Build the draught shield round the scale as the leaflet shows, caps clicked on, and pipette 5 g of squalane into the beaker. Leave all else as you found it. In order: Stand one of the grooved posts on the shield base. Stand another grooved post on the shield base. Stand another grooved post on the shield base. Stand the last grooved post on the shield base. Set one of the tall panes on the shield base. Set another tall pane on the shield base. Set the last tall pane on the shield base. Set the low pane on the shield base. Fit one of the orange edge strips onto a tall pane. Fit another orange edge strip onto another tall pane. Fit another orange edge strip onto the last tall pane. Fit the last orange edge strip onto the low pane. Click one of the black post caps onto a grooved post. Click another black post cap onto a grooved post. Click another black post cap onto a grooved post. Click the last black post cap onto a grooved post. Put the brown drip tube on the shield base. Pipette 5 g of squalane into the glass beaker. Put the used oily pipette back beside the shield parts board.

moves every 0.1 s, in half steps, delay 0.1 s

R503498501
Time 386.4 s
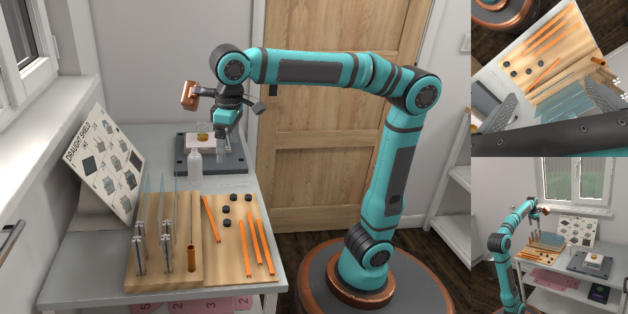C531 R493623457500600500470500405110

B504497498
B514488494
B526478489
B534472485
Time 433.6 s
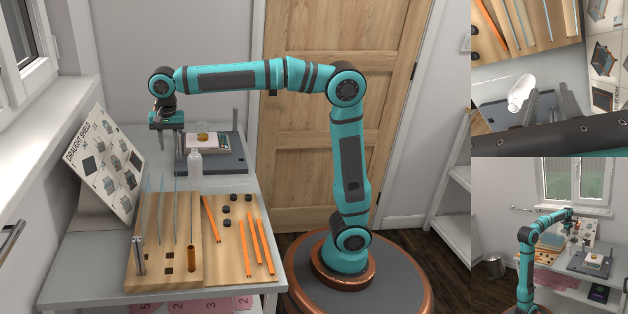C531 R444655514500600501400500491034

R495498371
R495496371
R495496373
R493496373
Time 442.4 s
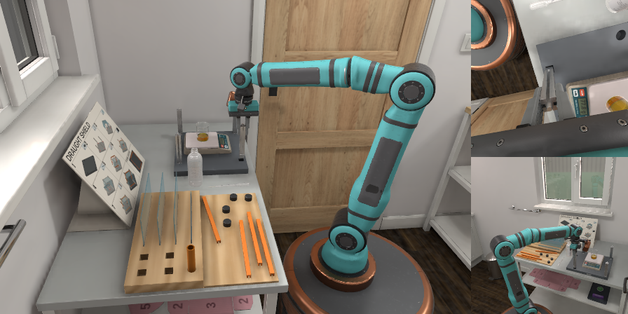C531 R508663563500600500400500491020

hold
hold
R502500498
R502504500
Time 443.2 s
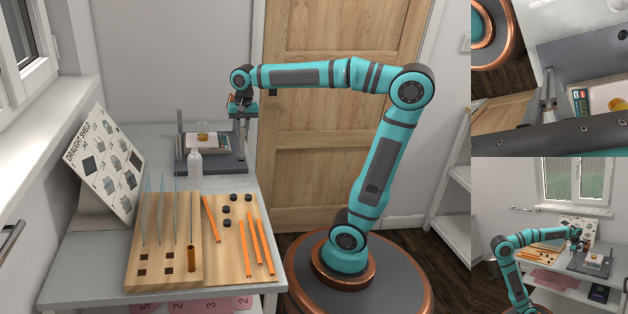C531 R508665563500600500400500491020

R502510500
R500510498
R500510498
R502510498
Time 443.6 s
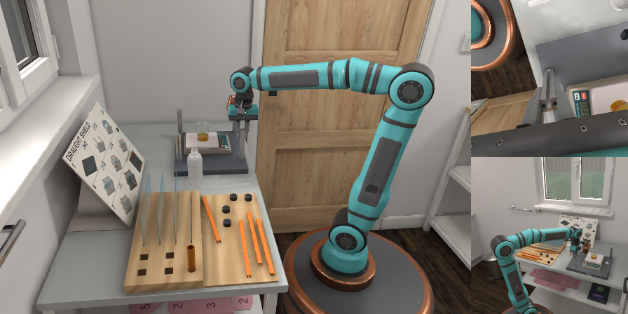C531 R508667563500600500400500491020

R502508500
R502508500
R502508500
R502510498
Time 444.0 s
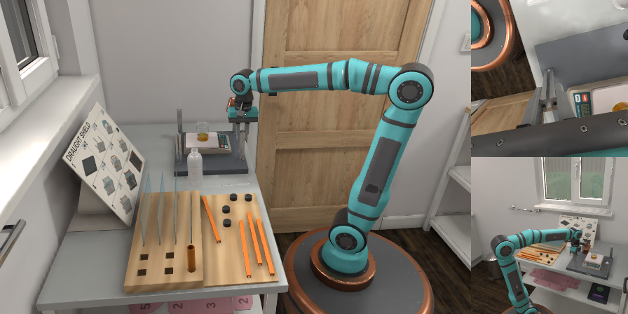C531 R508670563500600500400500491020

R502508498
hold
hold
R500500500500500500514
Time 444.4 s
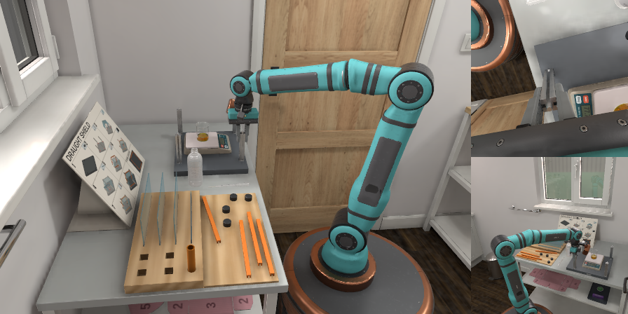C531 R509671563500600500400500491020

R500498500
hold
R502496498
hold
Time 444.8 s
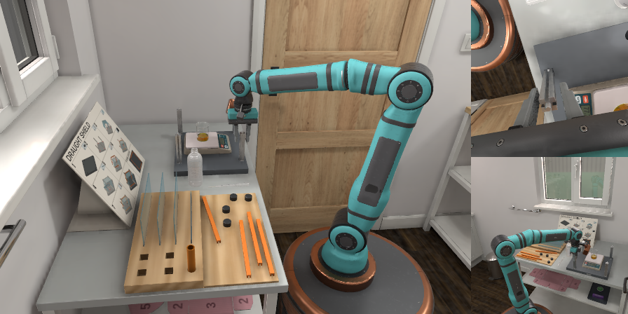C531 R508671563500600500400500491034

hold
hold
hold
hold
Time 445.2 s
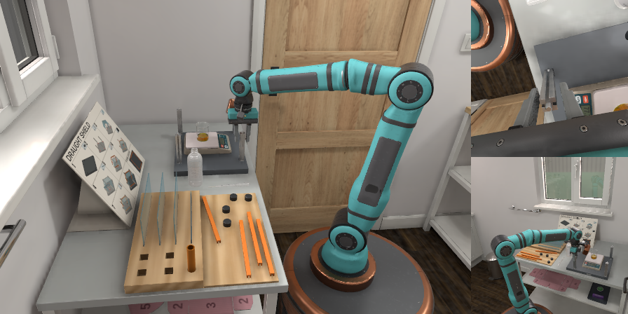C531 R508671563500600500400500491034

R502478500
R502456498
R499424494
R492410481
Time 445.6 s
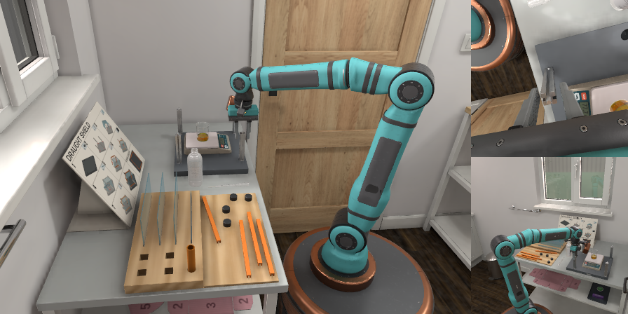C531 R508666563500600500400500491034

R472430449
R453466418500500500497
R441494394
R437502390
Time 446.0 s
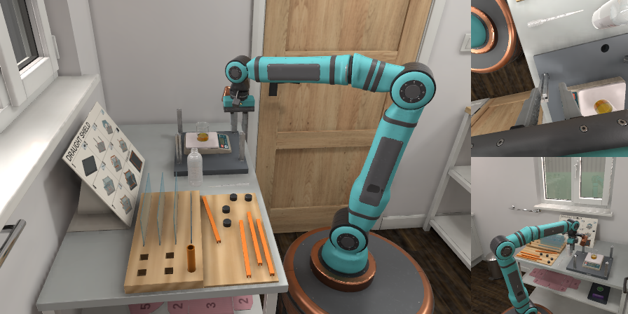C531 R501655551501600501400501491031

R438504388
R438506388498500502497
R438506390
R439506392
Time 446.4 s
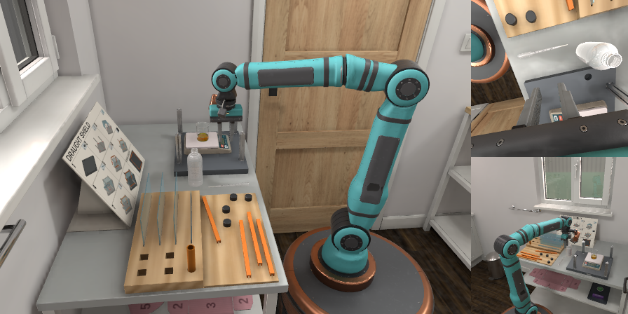C531 R491656533500600501400500491028

R443506400
R448506407
R453506419
R458506426500500500497
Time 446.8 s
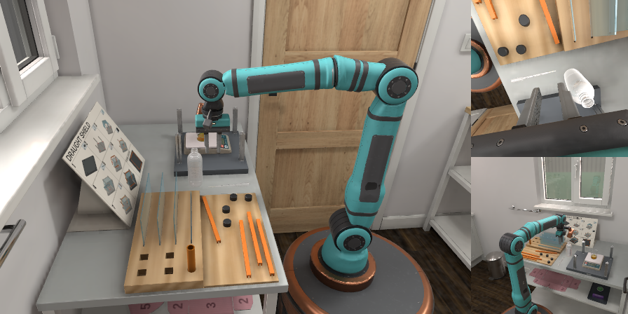C531 R479658513500600500400500491028

R462506432
R464506434
R466506437
R465506439
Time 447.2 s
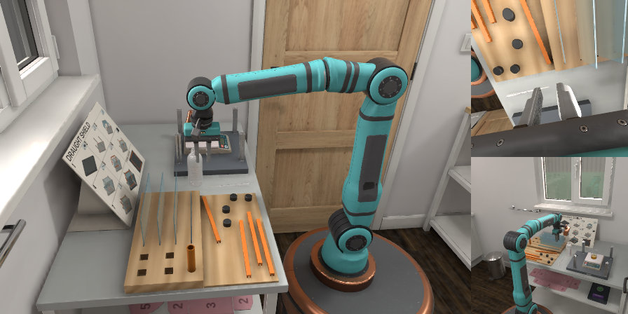C531 R472659502501600501400501491025

R466504437498500502500
R466506437498500502497
R466504437
R465504439
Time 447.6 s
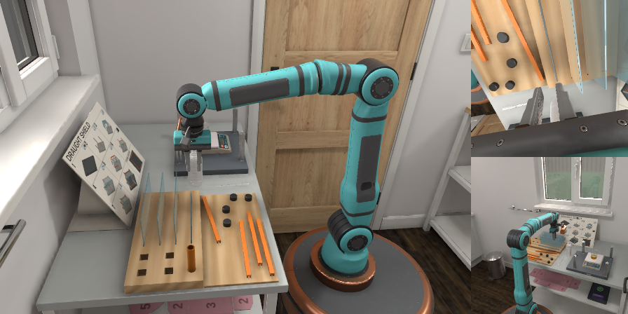C531 R465661489500600500400500491022

R465504439
R465506439
R465506439
R467504441
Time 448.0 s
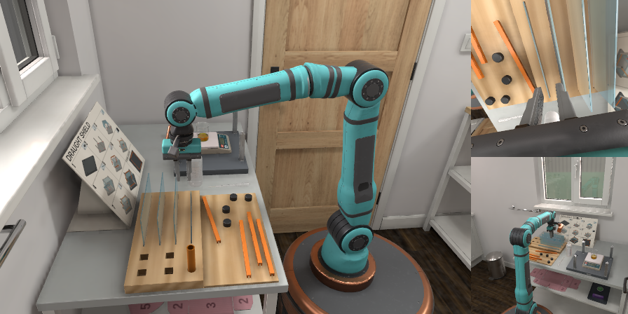C531 R459662479500600500400500491022

R476502454
R485500469
R493498485
hold
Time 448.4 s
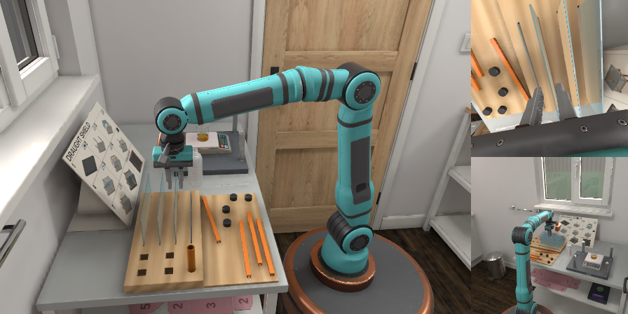C531 R454663471500600500400500491022

hold
hold
hold
hold
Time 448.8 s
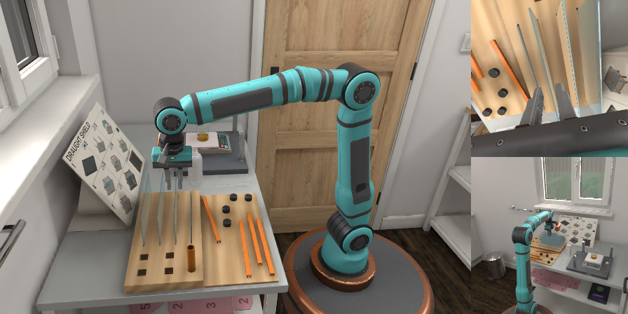C531 R454663470500600500400500491022

R504498502
hold
hold
R502496502
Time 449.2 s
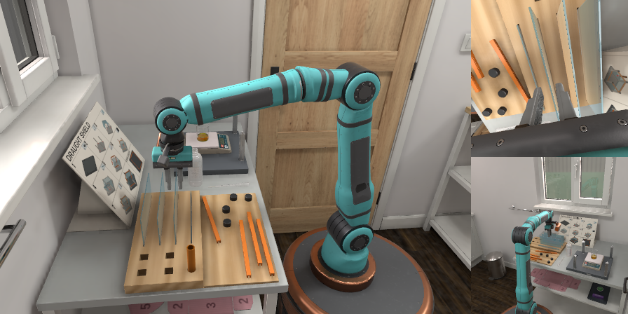C531 R454663470500600500400500491022

hold
hold
R504514500
R504532500
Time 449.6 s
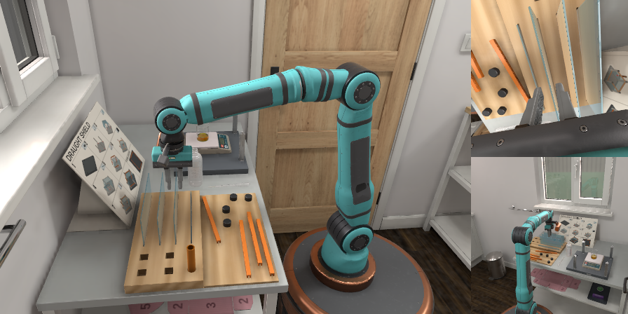C531 R454663471500600500400500491022

R502550500
R502556502
R502550502
R502536502
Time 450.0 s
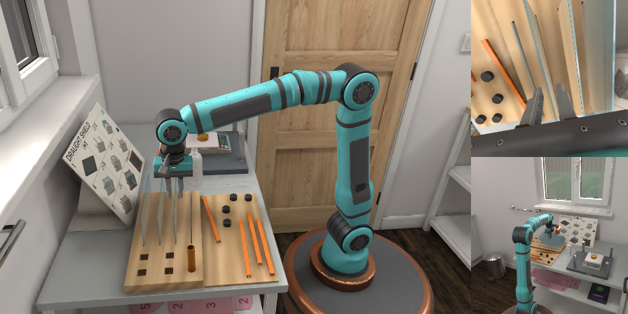C531 R454673471500600500400500491022

R502520500
hold
hold
R502496500500500500478
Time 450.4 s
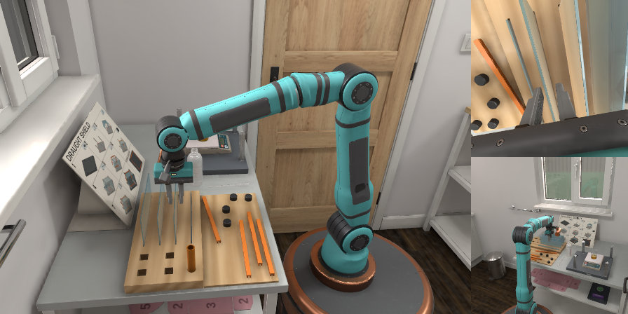C531 R454676471500600500400500491022

hold
hold
hold
hold
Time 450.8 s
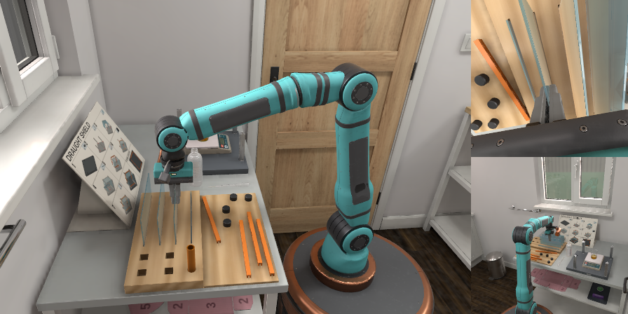C531 R454676470500600500400500491003

hold
R502478502
R504454504
R505422516500496500500
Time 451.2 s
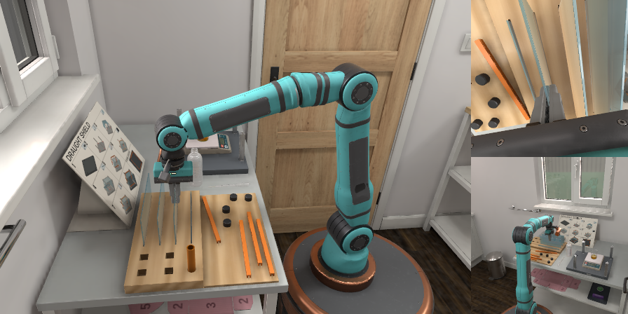C531 R454674471500600500400500491003

R507404535500490500500
R510404563500482500500
R512412588500476500500
R515420603500470500500
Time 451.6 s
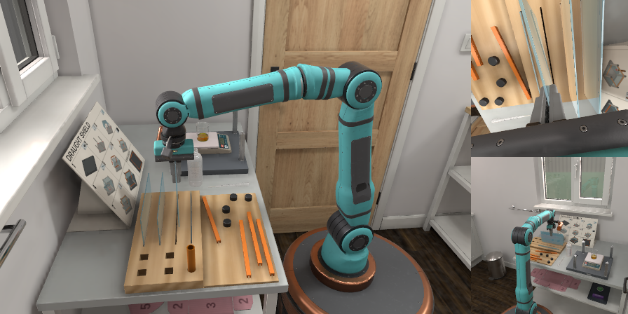C531 R455658478500600500401500484003

R514422607500468500500
R515424607500468500500
R516426607502470501500
R515436612502468501500
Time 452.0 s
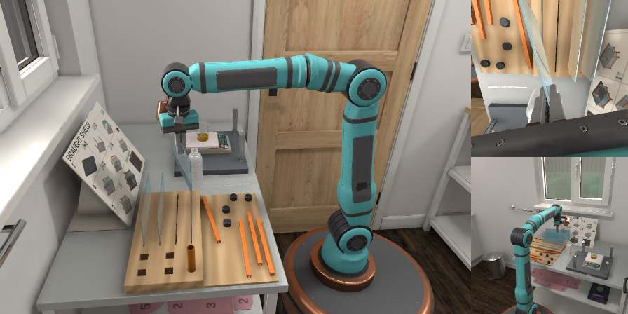C531 R457644498500600499407500464003

R517446617502466501500
R517462623500464500500
R518474626500464500500
R516484628502462501500
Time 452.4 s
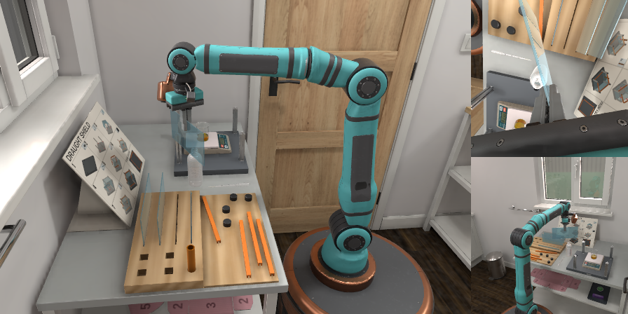C531 R460635522500600499419500442003

R519490629502462501500
R519496629502462501500
R519498629500462500500
R516498629501462499500
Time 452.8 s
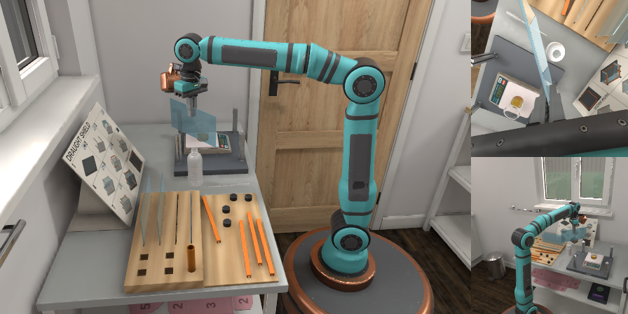C531 R463634546500600499435499424003

R515498629502462499500
R516498628503462500500
R518498629501462502500
R518498628500462500500
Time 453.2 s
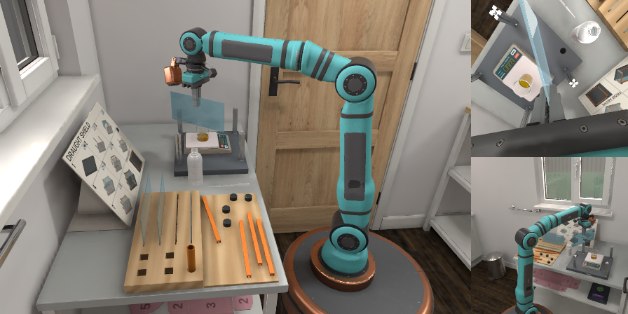C531 R465634567500600500453500412003

R519498629502464499500
R516500628502464499500
R517498628502462499500
R515498627500462500500
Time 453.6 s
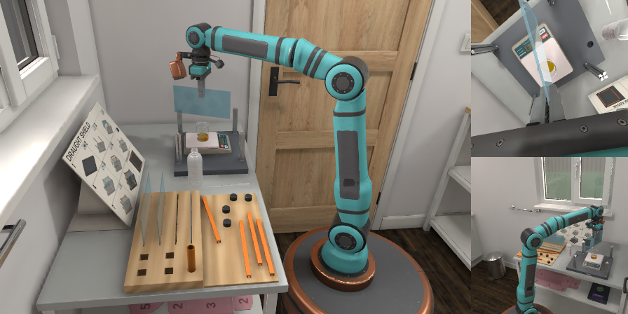C531 R469634594500600500479500402003

R515498626500462500500
R517500621502464500500
R516502611502466500500
R513512580502476500500
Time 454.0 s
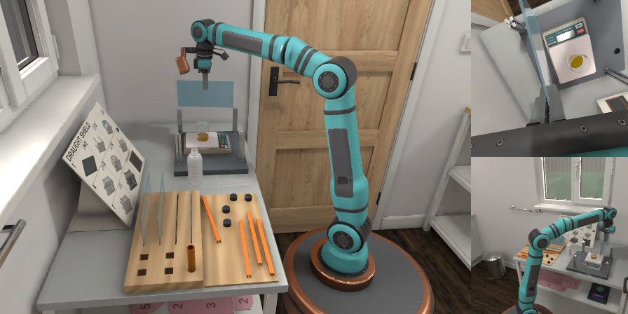C531 R471635617500600500502500400003

R507520544500486500500
R503516516
hold
hold
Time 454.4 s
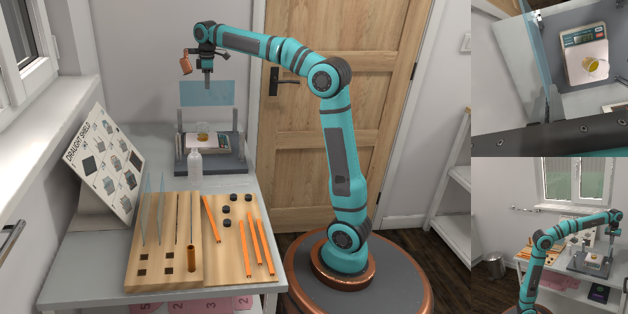C531 R472638623500600499508499400003

hold
hold
hold
R500496494
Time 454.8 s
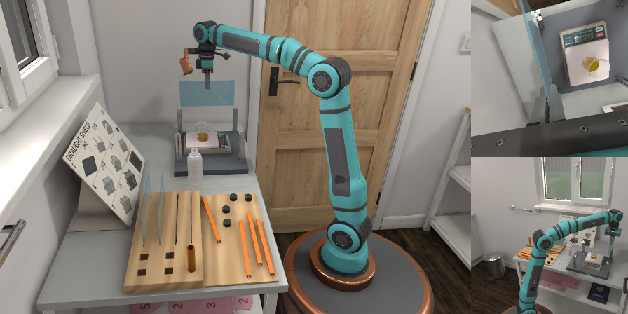C531 R472638623500600499508499400003

R501496492
hold
hold
hold
